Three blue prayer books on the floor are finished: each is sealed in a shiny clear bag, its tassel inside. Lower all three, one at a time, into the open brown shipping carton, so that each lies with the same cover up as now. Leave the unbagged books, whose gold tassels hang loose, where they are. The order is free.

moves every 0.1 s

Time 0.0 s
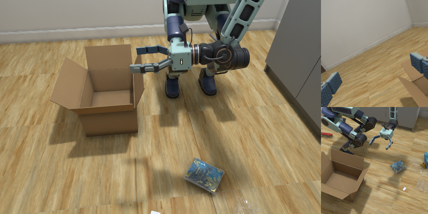C545 R478599397401511502504519598138e577513422

hold
R500503500
R500510500e500509500
R500516500e500516500
R500516500e500517501
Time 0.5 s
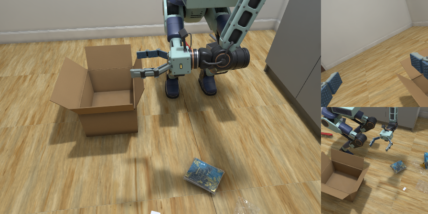C545 R478604397401511502504519598138e577517422

R500511500
R500504500
hold
hold
hold
hold
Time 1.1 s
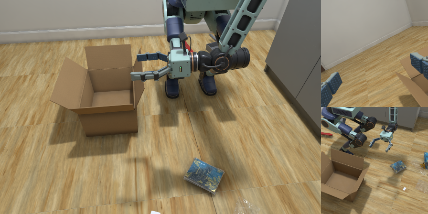C545 R478606397401511502504519598138e577520422

Re516507504
Re533518508
Re540524511
Re536525512
R501500500e534527514
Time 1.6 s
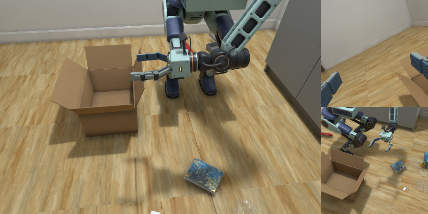C545 R478606397401511501503519598138e592529427

Re533530516
R500499500e528530515
R500499500
Re519532515
Re523540520
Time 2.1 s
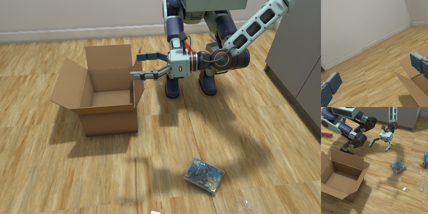C545 R478606397401511501503519598138e606545434

Re517534518
Re511530515
Re509529515
Re507529515
Re505529515
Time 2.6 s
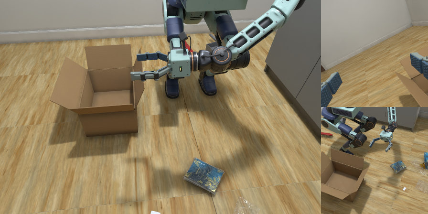C545 R478606397401511501503518598138e612562443

Re503529515
R500500500500500500460e501528515
R503503499501498500460e502519512
R506508497503495499460
R509513496506492498460
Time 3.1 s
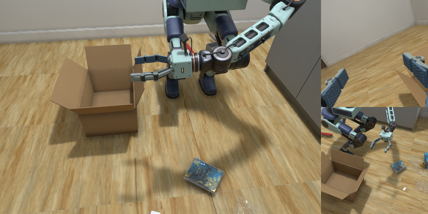C545 R480608396401512497498515599109e614573450

R512516494507489498460e511500513
R514520493508487498460
R516521493509486497460
R517522492510485497473
R516522492509485497500
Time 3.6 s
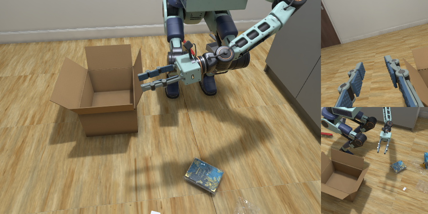C545 R489619392405519473473499596046e620575459

R515522493509486497500
R516522492510485497500
R517523492509485497500
R516522492509485497500
R516523492510485497500
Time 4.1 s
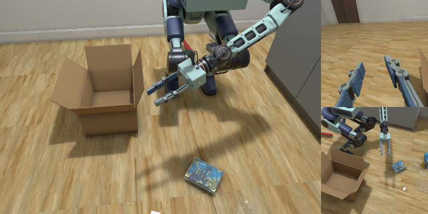C545 R497631388417530452446485583046e623580467

R517522492510485497500
R517522492509485497500
R517523492509485497500e499507506
R516523493510486497500
R515522493510485497500e497503497
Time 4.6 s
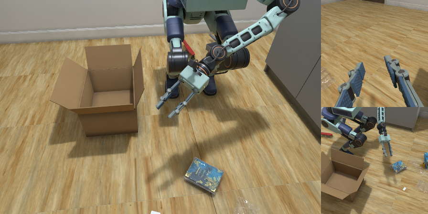C545 R507644384435544438425475561046e622584471

R516522493509485497500e496502494
R517522493509485497500e495499490
R517523492510485497500e494497486
R516523493510485497500e493496483
R517523493509485496500e492494481
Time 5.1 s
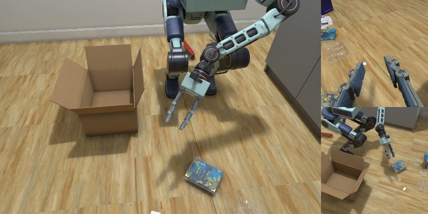C545 R516656380456558431410471533046e619583466

R517523493510485496500e490492478
R517523493510485497500e489491476
R517522493509485497500e488491476
R517522494510485497500e485491475
R517522493510485497500e483489474
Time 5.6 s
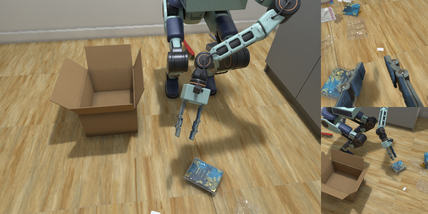C545 R526669376479572434404472500046e613579453

R517522493510485497500e481489473
R517522494510485496500e480489474
R516522494509485496500e478490475
R516523494510485497500e476489475
R517522494510485497500e476490477
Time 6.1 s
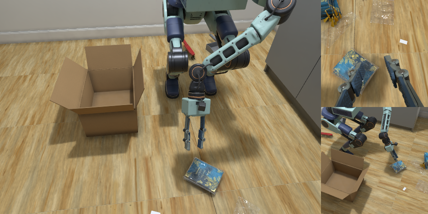C545 R535681372501584445407481468046e602573440

R517521494510485497500e475491479
R516522494510486497500e472490479
R516523495509486497500e469490479
R516525495509486497500e466494481
R515526494508487497500e468502487
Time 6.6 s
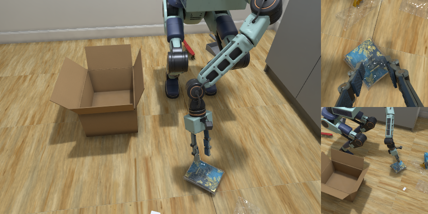C545 R544694369518591463419493442046e586569429

R512531495507488498500e466509491
R511536497507490498500e462514493
R508532497504494498500e469517498
R503525499502497499500e478515502
R501514500e487508501
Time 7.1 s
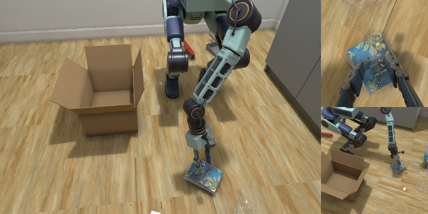C545 R548710367525593474427501431046e569577426

hold
hold
hold
R503508499500499500500e494504501
R505517498e487510503
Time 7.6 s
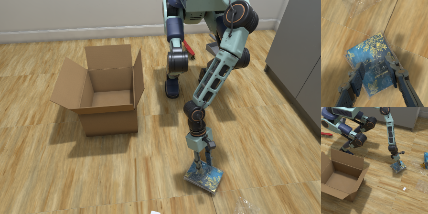C545 R549713367525593474428500431046e567578426

R505521498500499500500e486515506
R506520498e486517507
R504516499e488515507
R502512499499499500500e491512506
R501511499e491510505
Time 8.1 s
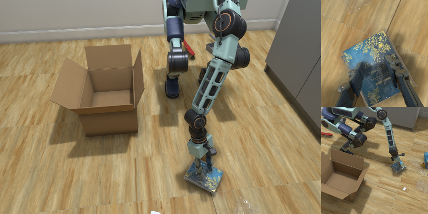C545 R551722366525593475429500430046e560586430

R500510500e490509504
R500505499e494504503
Re497503502
hold
hold
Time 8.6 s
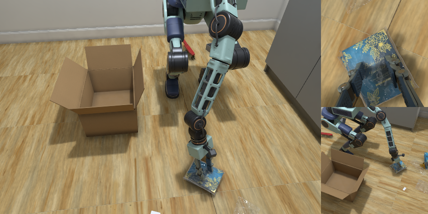C545 R551723365526593474429500430046e557588430

R500504503500505501500
R501504504500510501500
R503503504500513500500
R503503505500514500500
R503503505501510500500
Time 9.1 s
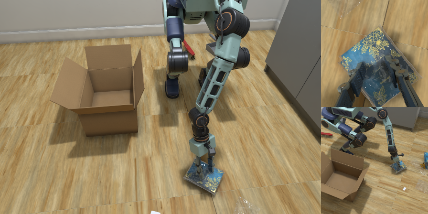C545 R552723367520593470417500445046e561584429

R503502505501506500500
R502499504
R501494502500501500540
R499490501500498500540
R498491502500495500540
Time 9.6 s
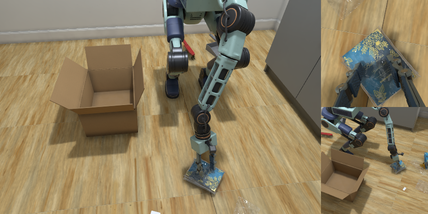C545 R552720368519593470416500446059e564581427

R495497505500492500540
R494502506500489499540
R493505507500488499540
R493505507499489500540
R495505506499491500532
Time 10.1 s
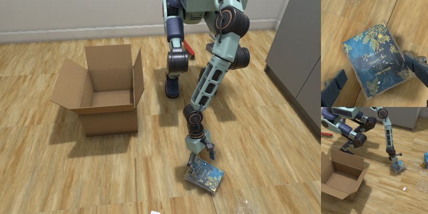C545 R549722372526593473428500430128e560583428

R497503503500494499500
R498501502500497500500
hold
hold
hold
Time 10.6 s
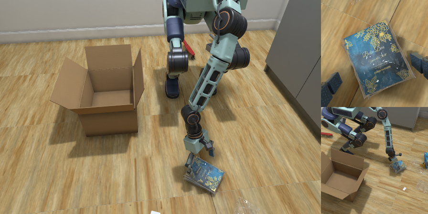C545 R548722372527593474431500428138e559584428

R497502501501497501500
R493504501502494502500
R490506501502492502500
R490508502503492503500e483511506
R492511503502494503500e477507504
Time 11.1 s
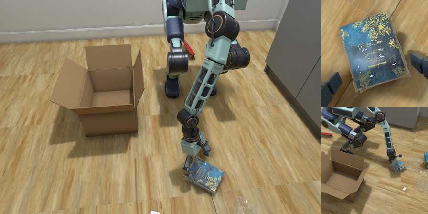C545 R544725373526595481441500420138e554588430

R497512503501497501500e471504503
R498509501e471503503
R498502496e483501502
Re495500501
R500501500500499500500
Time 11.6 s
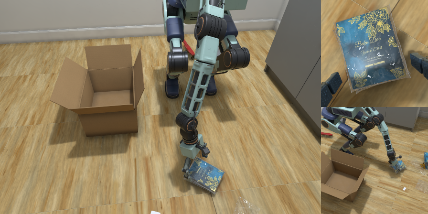C545 R543728373525595482442500419138e544589432

R500501501500499500461
hold
hold
hold
hold
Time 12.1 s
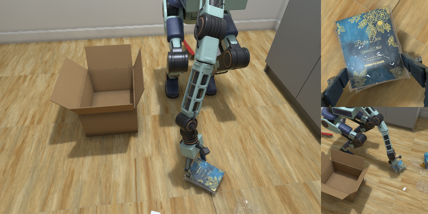C545 R543728373525595482442500418111e543590432

hold
R500497500
R500490500
R500481499
R500472500500500500500
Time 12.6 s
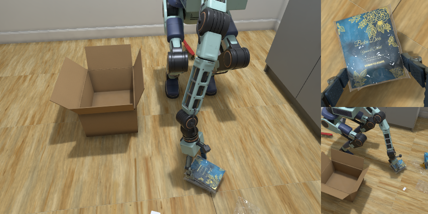C545 R543723373525595482442500418110e544583428

R500469500
R501475500
R501484501
hold
R500498500
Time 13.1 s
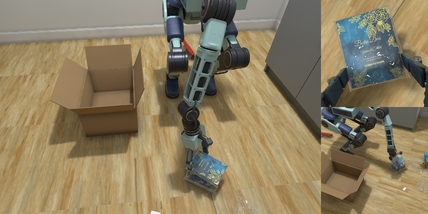C545 R543713373525595482442500418110e545569422

hold
hold
R495493501498503499500
R489484503496507498500
R483474504494511496500e456465498
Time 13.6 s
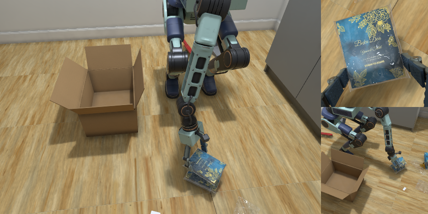C545 R540709374525594476436497423110e540564421

R479467506493513496500e445460503
R477463508492514495500e458462504
R477463509491514495500e489466499
R475462508490515495500e509470495
R474462507491515496500e516474494
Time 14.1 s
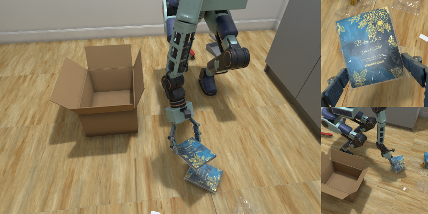C545 R526688378523586454417493445110e526544420

R473463506491515496500e517480494
R473462506490515496500
R474462506490515496500e519487496
R473463508491515496500e530496494
R474463508491516496500e528499495
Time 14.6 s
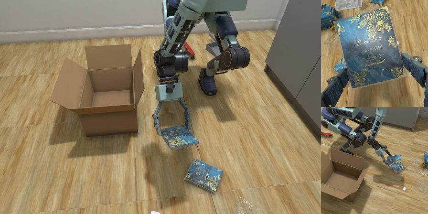C545 R511668383512575435404492473110e535535418

R472465511491516496500e523499496
R471468514491516497500e521506497
R471471517492517497500e517508498
R470472521493517497500e506501499
R469474524494517497500e491493501
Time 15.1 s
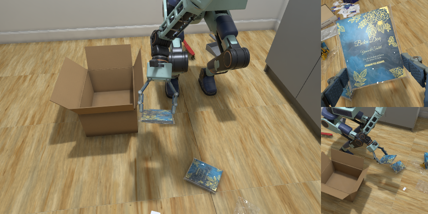C545 R495651393493565425400497506110e544535417

R468479529495518498500e481491503
R468483532496518498500
R467487536497518498500
R466490540499518498500
R467494543500517499500
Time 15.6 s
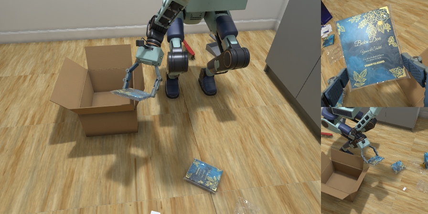C545 R476643413470562428408502540110e532532419

R468498545501517499500e474502507
R468499546501517499500e472501508
R468499545502516499500e474501509
R468500546502517499500e475503510
R468500546502517499500e475502511
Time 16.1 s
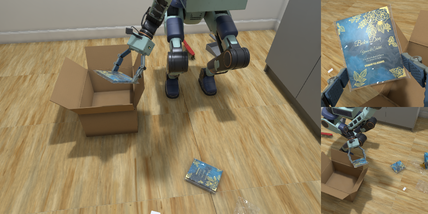C545 R459643438450565443426502567110e517533424

R467502547503517499500e475502512
R469506545503517498500e476501512
R470512543503517497500e477503512
R470518542504518495500e477504514
R474526538504517493500e475504516
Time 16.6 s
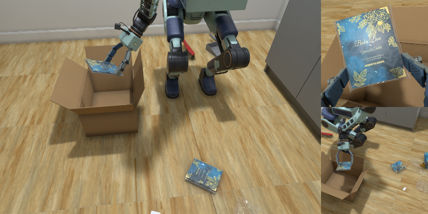C545 R441650462440572465451502587110e503534431

R478534533505515491500e472504520
R482542525505514489500e476508518
R486547519505513488500e479513517
R490551514505511487500e479517517
R493553510504510487500
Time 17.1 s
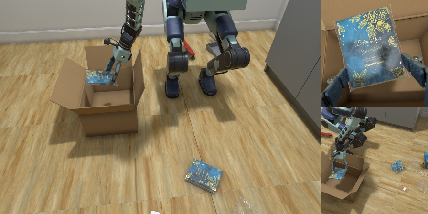C545 R432676474452586485474502597110e489541441

R494553508504509487500e479521523
R494553506504508488500e475523531
R495554505503507490500
R496553505502505492500
R498553503501503495500
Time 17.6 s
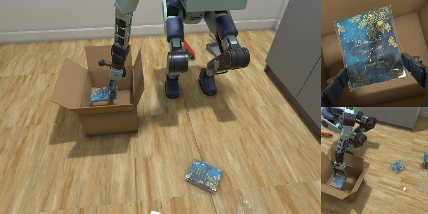C545 R429706477469595496488500599110e477556458

R500552501500502498500
R501549500
R501545500
R501533499
R501522500
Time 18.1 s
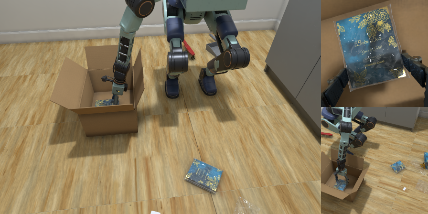C545 R429729477470595497489500599110e479579470

R500516499
R500513499
R500508499
R500502500
hold
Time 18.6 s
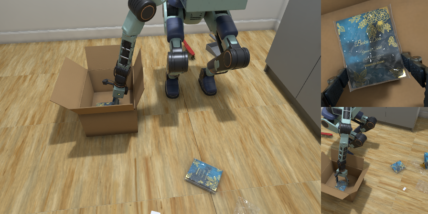C545 R429734477469595496489501599110e481585474

hold
R500501500501500500521
hold
R500500500
hold
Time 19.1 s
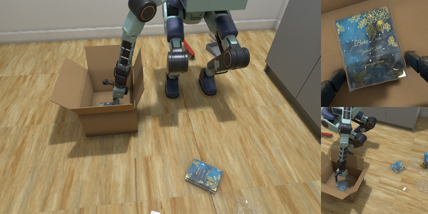C545 R429734477469595497489500599132e481585474

hold
hold
R500490500
R500477500e493477486
R499464499e490464481
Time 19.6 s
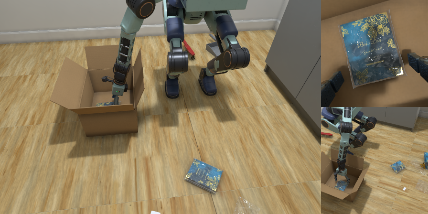C545 R429727477469595497489500599132e480580470

R500455501e490456478
R501448499500499500500e492450477
R502446498500498501500e496449478
R503447497499497502500e502453478
R504446496499495503500e507456477
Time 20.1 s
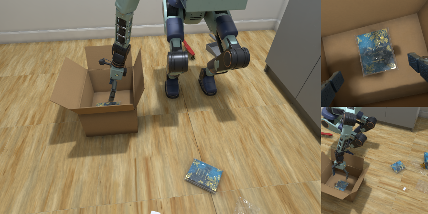C545 R430698476466594494485501599132e478555457

R506446494499493505500e513461475
R507448493498492507500
R508448491498491508500
R509450489498490508500e521471478
R513451483497488509500e522471480
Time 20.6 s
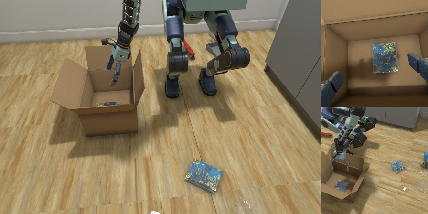C545 R435669472455588484469501595132e488536443

R518455478497487508460
R522462470497486507460
R525471464497485506460
R529480459497484504460
R530486457497484503460e527491484
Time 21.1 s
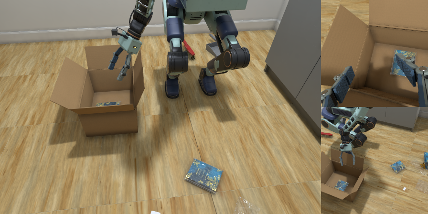C545 R447653456451582469447501585093e503525432

R532493454498484502460e528494485
R532498454498485502468e527496486
R532500455498485501500e527498487
R531500455498486501500e528498488
R531500455498486501500e527497490
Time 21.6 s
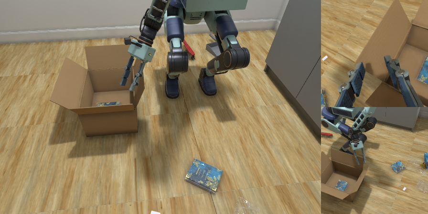C545 R466651428461579452424501564046e519522424

R531500455498486501500e525497492
R532500454498485501500
R532501456499485501500
R532503457499485501500
R534505458499484501500
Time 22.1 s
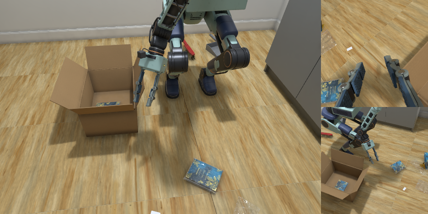C545 R484652404474577441409500540046e534521420

R536509460500483501500e519504496
R537513462501483501500
R537517466501482500500
R537520469502482501500
R536523474503482501500
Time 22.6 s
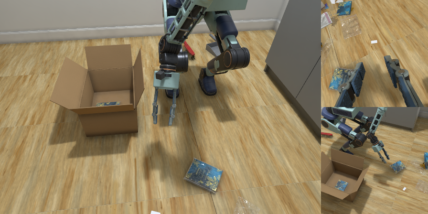C545 R505660385493578438400498508046e545526418

R536525477503482501500
R534528482504482501500
R534530485505483501500
R534532487505483501500
R533534489505483502500
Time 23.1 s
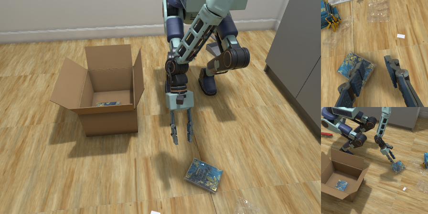C545 R524677376511583446403496474046e552538417

R532535491505483502500e506525501
R533535492506483501500e503525501
R532535492506483501500e504528502
R532536493506483502500e506530503
R532534491505483502500
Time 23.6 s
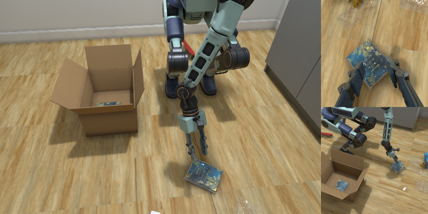C545 R540695372523588459416498446046e555553418

R530536493505484502500
R524537494504488501500
R517537495502491501500
R509531498501495501500
R504522499
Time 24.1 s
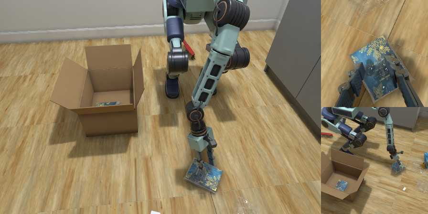C545 R552716369528592472429500429046e556574423

R500512500
R499504500
hold
hold
R499508500
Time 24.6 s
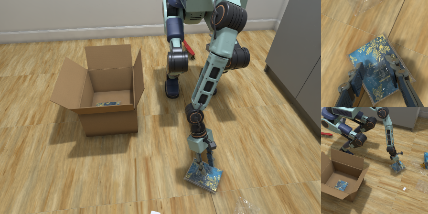C545 R552718369528591471429500430046e556577425

R499517500
R498518500
R499513499
R500512500
R500511500
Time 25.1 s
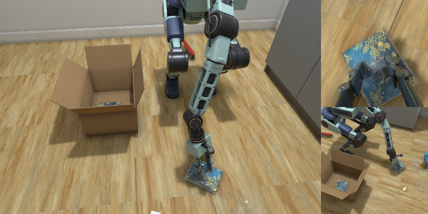C545 R552726369529591471429500430046e553587430

R499507500
R499505501500500500500
hold
hold
R500505504500504501500
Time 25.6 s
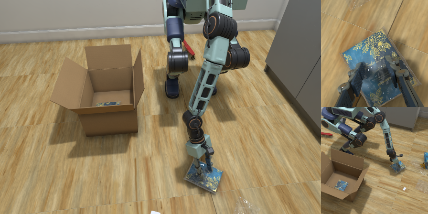C545 R552726368529591471429500430046e552588431

R500505506500508501500
R501504508500511500500e501492496
R501504509501512500500e501491495
R501504509501514501500
R502504510501515501500
